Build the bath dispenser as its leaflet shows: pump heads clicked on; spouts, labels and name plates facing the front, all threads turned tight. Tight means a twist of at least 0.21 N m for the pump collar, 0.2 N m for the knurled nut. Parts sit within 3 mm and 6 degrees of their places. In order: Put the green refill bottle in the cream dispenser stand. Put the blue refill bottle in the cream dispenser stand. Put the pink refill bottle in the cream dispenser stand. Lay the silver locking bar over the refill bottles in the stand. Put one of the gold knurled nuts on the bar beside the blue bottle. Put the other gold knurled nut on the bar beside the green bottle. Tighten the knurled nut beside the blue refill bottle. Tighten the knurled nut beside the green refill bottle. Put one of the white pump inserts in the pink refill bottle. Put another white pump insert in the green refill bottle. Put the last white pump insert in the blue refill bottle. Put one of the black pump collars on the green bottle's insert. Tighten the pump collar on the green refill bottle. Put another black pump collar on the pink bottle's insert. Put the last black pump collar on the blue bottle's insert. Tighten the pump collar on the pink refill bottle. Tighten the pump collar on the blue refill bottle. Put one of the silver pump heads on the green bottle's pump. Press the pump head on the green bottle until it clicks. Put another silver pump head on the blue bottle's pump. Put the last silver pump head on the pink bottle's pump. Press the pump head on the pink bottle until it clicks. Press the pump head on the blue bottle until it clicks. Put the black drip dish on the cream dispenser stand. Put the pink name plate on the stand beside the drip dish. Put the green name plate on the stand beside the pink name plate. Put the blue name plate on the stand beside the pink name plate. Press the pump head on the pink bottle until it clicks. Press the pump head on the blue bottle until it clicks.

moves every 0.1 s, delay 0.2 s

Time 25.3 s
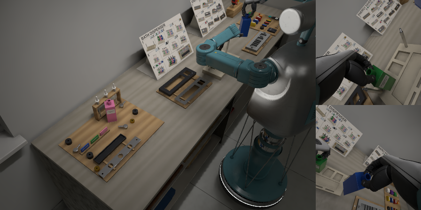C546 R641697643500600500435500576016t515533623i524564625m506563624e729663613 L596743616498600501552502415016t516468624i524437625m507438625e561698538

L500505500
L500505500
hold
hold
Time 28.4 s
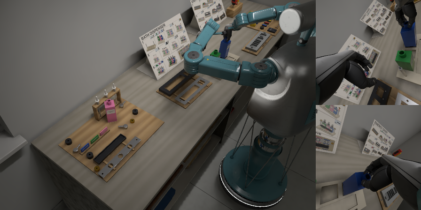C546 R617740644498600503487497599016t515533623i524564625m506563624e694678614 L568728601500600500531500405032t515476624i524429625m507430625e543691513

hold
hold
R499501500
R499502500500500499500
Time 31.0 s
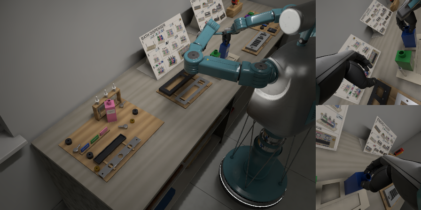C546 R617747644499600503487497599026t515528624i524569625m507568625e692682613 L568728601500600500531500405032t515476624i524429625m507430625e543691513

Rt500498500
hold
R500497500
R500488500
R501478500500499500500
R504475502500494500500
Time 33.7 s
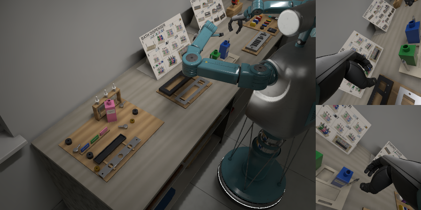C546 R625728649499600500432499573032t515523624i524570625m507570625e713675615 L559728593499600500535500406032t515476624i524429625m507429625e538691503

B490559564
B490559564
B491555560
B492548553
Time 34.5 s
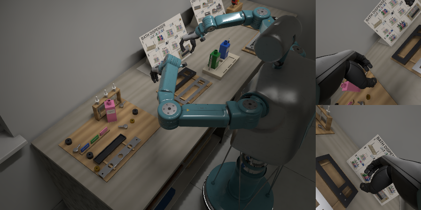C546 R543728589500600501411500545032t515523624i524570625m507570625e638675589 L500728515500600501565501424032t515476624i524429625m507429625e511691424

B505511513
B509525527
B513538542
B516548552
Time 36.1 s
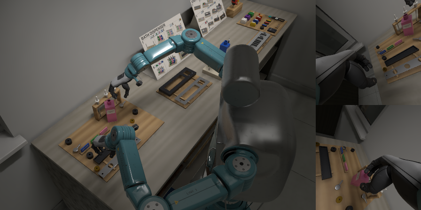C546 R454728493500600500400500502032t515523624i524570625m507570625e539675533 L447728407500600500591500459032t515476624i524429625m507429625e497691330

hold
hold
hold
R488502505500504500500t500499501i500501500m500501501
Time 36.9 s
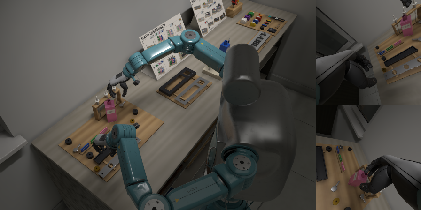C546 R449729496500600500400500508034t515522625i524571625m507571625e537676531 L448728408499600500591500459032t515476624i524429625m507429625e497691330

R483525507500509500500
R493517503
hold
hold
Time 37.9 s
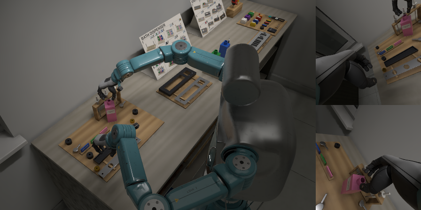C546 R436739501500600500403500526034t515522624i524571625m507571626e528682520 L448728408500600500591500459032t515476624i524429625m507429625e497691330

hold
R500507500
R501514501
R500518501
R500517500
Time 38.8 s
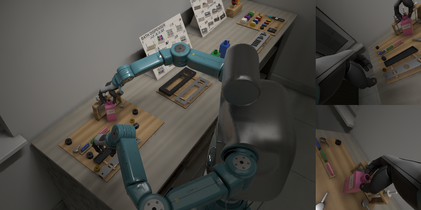C546 R436747501500600500403500526034t515522624i524571625m507571626e528686520 L448728408500600500591500459032t515476624i524429625m507429625e497691330

hold
hold
Rt500502500i500497500m500496499
Rt500508500i500491500m500494499
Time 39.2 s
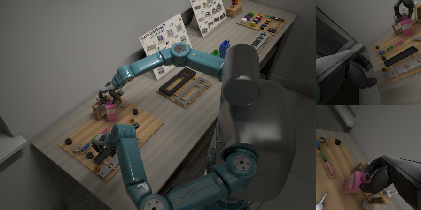C546 R436747501500600500403500526034t515522624i524571625m507571626e528686520 L448728408500600500591500459032t515476624i524429625m507429625e497691330

Rt500511500i500489500m500494500
Ri500494500m500495500
Rt500503500i499496500m500495500
Ri499497499m500499499
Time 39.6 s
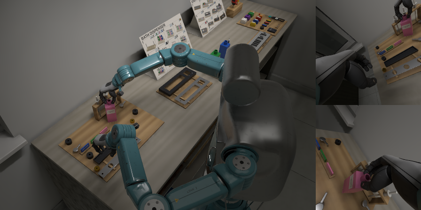C546 R436747501500600500403500526020t515529624i524563626m507565625e528686520 L448728408500600500591500459032t515476624i524429625m507429625e497691330

Rt501507498i499494498m500498499
Rt502513496i499492497m499496498
R500498500t502511497i499494498m499497499
R501488499i499493498m500496499
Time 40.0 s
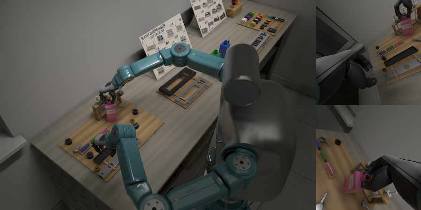C546 R436747501500600500403500526018t515530624i524562625m507563625e528686520 L448728408500600500591500459032t515476624i524429625m507429625e497691330

R502476499500498500500
R507464497500496500500i499492498
R513457495500495500500t501510497
R517453493500494500500t501511497i498492498
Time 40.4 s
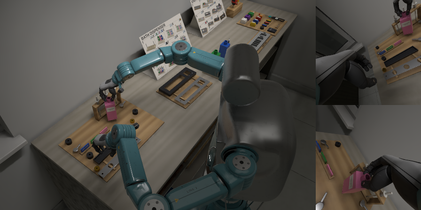C546 R437740501500600500403500524017t515531624i525562625m507562625e528684521 L448728408500600500591500459032t515476624i524429625m507429625e497691330

R519453492500493500500t502512496i498491497m499496498
R520454491500493499500t502514496m499495498
R520455492500493499500i498490497
R520455492500493499500e513478506
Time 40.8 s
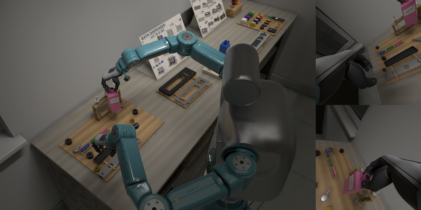C546 R444720498499600500401499515016t514531624i525562626m506562625e533674526 L448728408500600500591500459032t515476624i524429625m507429625e497691330

R520457492500493500500e513477505
R517464493499495500500e509483503
R513473494499496499500
R507486497
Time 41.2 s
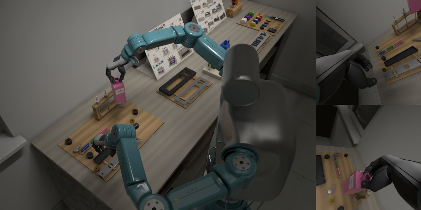C546 R452702494499600500400499505016t514531624i525562626m506562624e539665529 L448728408500600500591500459032t515476624i524429625m507429625e497691330

R502495499500499500500
hold
hold
L502510509500502500500t500499500i499502500m499502500
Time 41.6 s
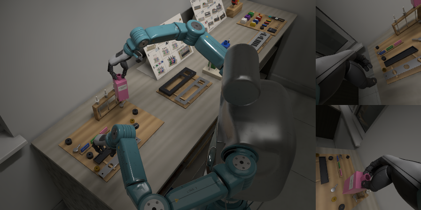C546 R455697493500600500400500502016t514531624i525562626m506562624e541662530 L448728408500600500591500459032t515476624i524429625m507429625e497691330

L504521520500504500500t500496500i499504500m499504500
L506531529500506500500m500504500
L507536534500507500500i500504500m500504500
L508540536500507500500t500498500i500504500m500504500
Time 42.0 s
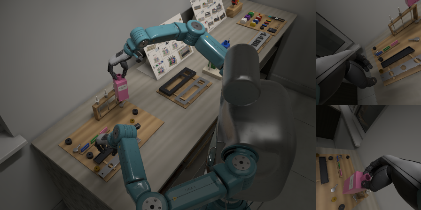C546 R455697493500600500400500502016t514531624i525562626m506562624e541662530 L449734414500600500590500455027t515474624i524432625m506432625e496693333

L508541536500507500500t500498500i500504500m500504500
L508543535500508500500t500497500i500504500m500504500e496519527
L507543531501507500500i500504500m500504500
L505539521501506500500t500497500i500504500m500504500
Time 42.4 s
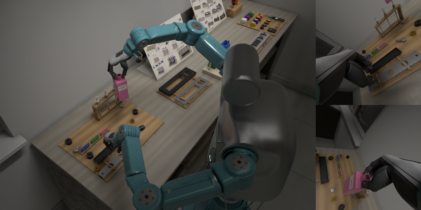C546 R455697493500600500400500502016t514531624i525562626m506562624e541662530 L452751429500600499584500446020t515472624i523437625m506437625e493702343

L503532512t500497500i500504500m500505500
L501518505500502501500i500504500m500505500
L501506501t500497500i500504500m500505500
Lt500497500i500505500m500505500
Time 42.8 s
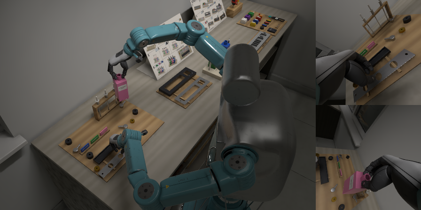C546 R455697493500600500400500502016t514531624i525562626m506562624e541662530 L455766437500600500580500440012t516468624i524441625m506442625e493710352

L500500499t499497500i500505500m500505500
Lt499497500i500505500m500504500
Lt500497501i500504500
L500502500t500497501
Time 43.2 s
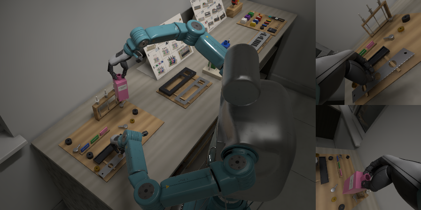C546 R455697493500600500400500502016t514531624i525562626m506562624e541662530 L455767437500600500580500440003t515465624i524447625m506448625e494710352

L500508500t500496500
L499514500t500494500
Rt502515496i498489497m501497499 L499517500t500496499i500501500m500501500
L500515500t501492497i499504498m500504498
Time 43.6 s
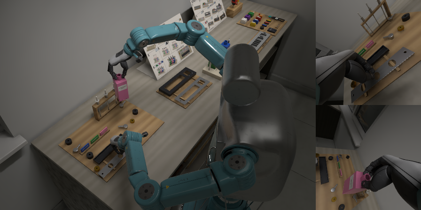C546 R455697493500600500400500502016t514531624i525562626m506562624e541662530 L454769437500600500580500440000t515461625i524450626m506449625e494711352

L500509500t501488495i498506497m499506497
Lt501490496m499505497
Lt500497500i500501500m500501500
Li500501500
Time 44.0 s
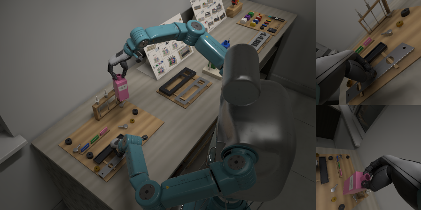C546 R455697493500600500400500502016t514531624i525562626m507562625e541662530 L454774437500600500580500440000t515458624i523451625m506451625e495714353

hold
Lt500498499m500501499
L500499500
Rt504514496i497489496 L500499501
Lt500497499
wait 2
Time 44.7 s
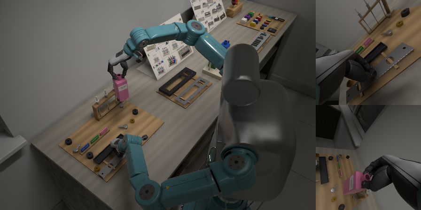C546 R455697493500600500400500502016t514531624i525562626m507562625e541662530 L454774437500600500580500440000t515459624i524450625m506450625e495714353

L500501500
L501503499
L501505499
L500506499500499499500
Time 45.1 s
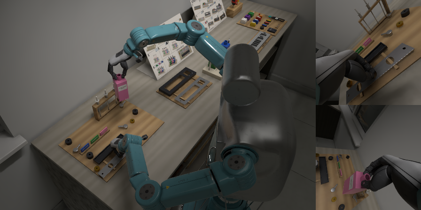C546 R455697493500600500400500502016t515531624i524562626m507562625e541662530 L454774437500600500580500440000t515459624i524450625m506450625e495714353

L500506500
L500500500500500500500m500501500
L501499500
hold
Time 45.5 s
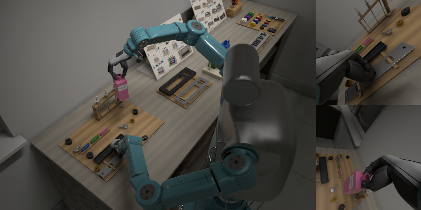C546 R455697493500600500400500502016t515531624i524562626m507562625e541662530 L454775437500600500580500440000t515459624i524451625m506451624e495715353

hold
hold
hold
L504501497
L508499494
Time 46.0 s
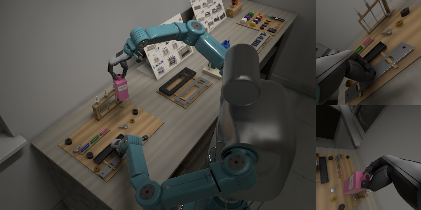C546 R455697493500600500400500502016t515531624i524562626m507562625e541662530 L454775437500600500580500440000t515459624i524450625m506450625e495715353

L507492495
L502482498t501491497i499504498m499504498
L499471500t502486494i498507497m499506496
L500467500t502485494m499507496
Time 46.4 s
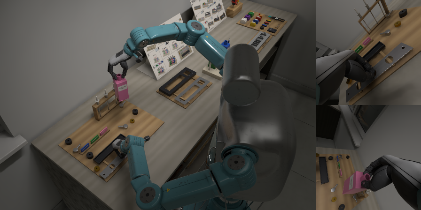C546 R455697493500600500400500502016t515531624i524562626m507562625e541662530 L457773435500600500580500440000t515459624i524450625m506450625e495715350

L500469500
L500476500m500506497
L500487500e497490500
Lt501490496i498505498m500504498
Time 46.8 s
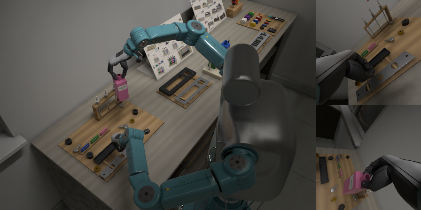C546 R455697493500600500400500502016t515531624i524562626m507562625e541662530 L457760435500600500580500440000t515457623i524450625m506451624e494709349

L500500500t500499499i499501499m499500500
Lt500500499i500501500
Rt502515495 Li500501500m499500500
Lt500504501i501493502m499502498
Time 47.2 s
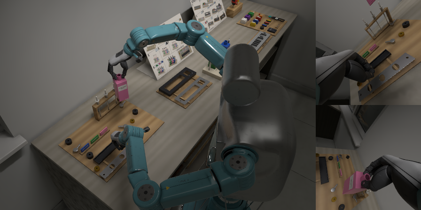C546 R455697493500600500400500502016t515531624i524562626m507562625e541662530 L457758435500600500580500440000t515458623i524450625m506451625e493707349

Lt500517503i501478504m499509485
Lt499536503i498458502m499511466
Lt500544500i492458498m500504457
Lt500538497i492468495m501497467
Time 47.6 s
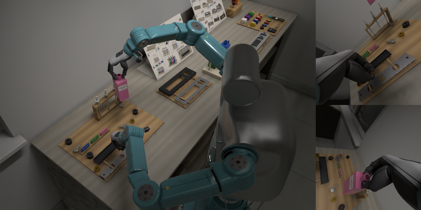C546 R455697493500600500400500502016t514531624i524562626m507562625e541662530 L457758435500600500580500440005t515467625i525436629m505457616e493707349

Li495481495
Li496491497
Lt500504499m501499498
hold
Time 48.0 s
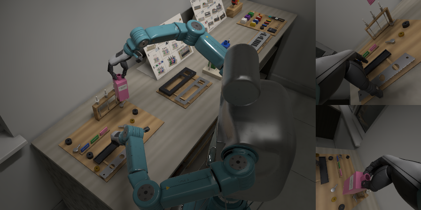C546 R455697493500600500400500502016t514531624i524562626m507562625e541662530 L457758435500600500580500440068t515509624i518397624m506457576e493707349

hold
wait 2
L499504501t500497501i500510502
L499508501t500491501i500515501
L500510501t500489501i500517496
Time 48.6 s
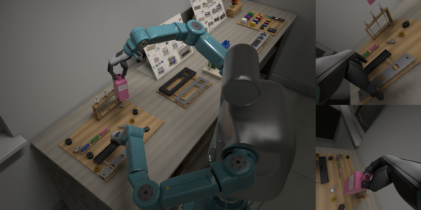C546 R455697493500600500400500502016t514531624i524562626m507562625e541662530 L457758435500600500580500440071t515512623i515395624m507456575e493707349

L500510501t500488500i500513490
L499510501t500491497i501512483
L499509501t500490491i500504492
L500510501t501487483i501503492
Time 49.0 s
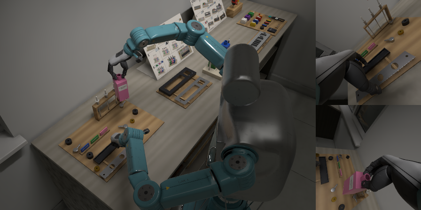C546 R455697493500600500400500502016t514531624i524562626m507562625e541662530 L456762436500600500580500440048t515499624i515416618m507456575e493709350

L500510500t501489493i500501501m500500499
L500510500t499501500i500501497
L499509500t499499496i500501498
L500510501t499499497i500502499
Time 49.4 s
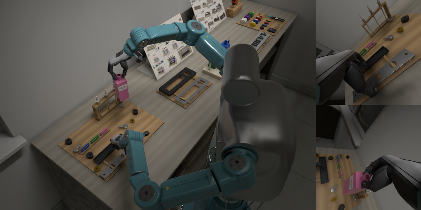C546 R455697493500600500400500502016t514531624i524562626m507562625e541662530 L456766436500600500580500440031t516485612i516421610m507456574e494711350

L500510501t500493496i501505500m500500497
L500506500t500499498i500499500m500500501
Lt500499500i500502498m499500500
Lt500502497i499497499m500500502
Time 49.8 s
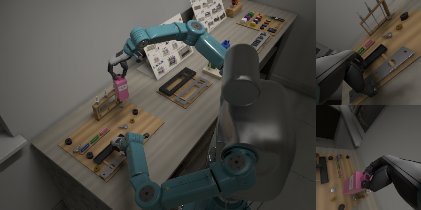C546 R455697493500600500400500502016t514531624i524562626m507562625e541662530 L456771436500600500580500440028t515483610i516424609m507456572e495713351

Li500498500m500500501
L500502500
L500510500
L500518500
L500523499
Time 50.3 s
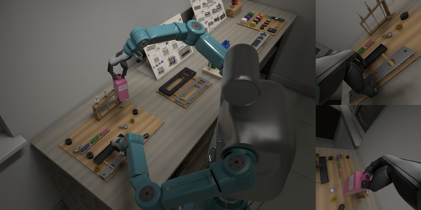C546 R455697493500600500400500502016t514531624i524562626m507562625e541662530 L456771436500600500580500440030t516485607i516422608m506457574e495714351

L500522500
L501514500
hold
hold
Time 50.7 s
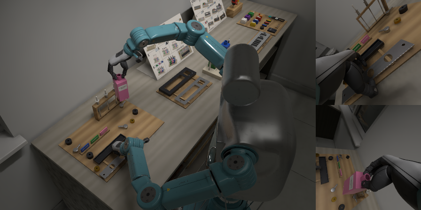C546 R455697493500600500400500502016t514531624i524562626m507562625e541662530 L456780436500600500580500440031t516485607i516421608m506457574e496718352

hold
Rt504514496m499497500
Lt500497499i500503499
Lt501492499i501508500
Lt501489499i501512500
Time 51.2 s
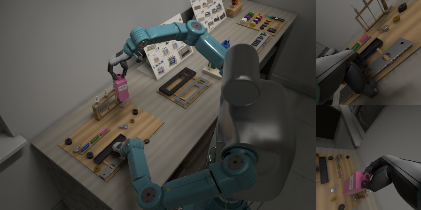C546 R455697493500600500400500502016t514531624i524562626m507562625e541662530 L456781436500600500580500440031t516485607i516421608m506457574e497719352

Lt502489500i501511501
Lt500499500i500501499m500500499
Lt500498499m500500498
Rt501515496m500498499 L500502500500500499500t500498498i501501497m500500497
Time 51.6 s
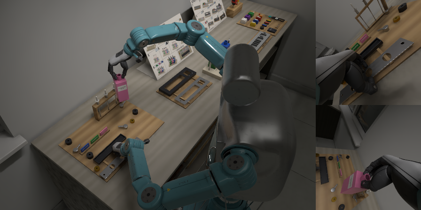C546 R455697493500600500400500502016t516531624i524562626m506562626e541662530 L456780436500600500580500440021t516479607i517429609m506457574e497718352

Lt501495498i501505498m500500497
Lm500500497
hold
Lt500494499i501506499m500500498
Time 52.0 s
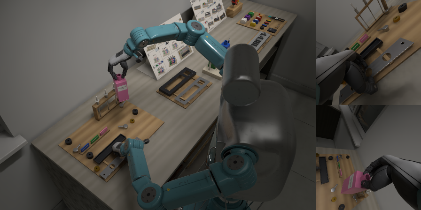C546 R455697493500600500400500502016t515531624i524562626m506562626e541662530 L456781436501600500580500440021t517478606i517428607m506456572e497719352

Lt500493498
Rt502513496 Li501507498m500500498
L500498500
L500494500t500491498i501508498e498494499
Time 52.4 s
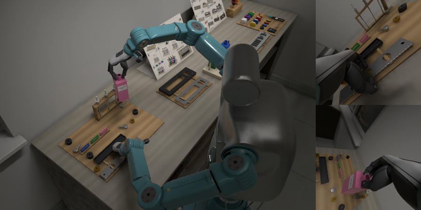C546 R455697493500600500400500502016t515531624i524562626m506562626e541662530 L456780436500600500580500440021t517478607i517428607m506456569e497719352

L499490500e497492499
L499489500t500490497i501509497m500499499
L501487499t500489496i501511496m500499498
L502482496500501500500
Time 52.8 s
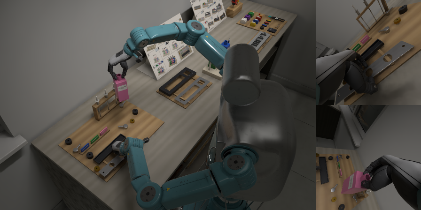C546 R455697493500600500400500502016t515531624i524562626m506562625e541662530 L456778436500600500580500440021t517478607i517428608m506456568e496717352

L504474490500502500500
L508466481500504500500t501488496i502512495m500500499
L512461473500505500500
L513458469500505500500t501486495i502514494m500500499e505475463
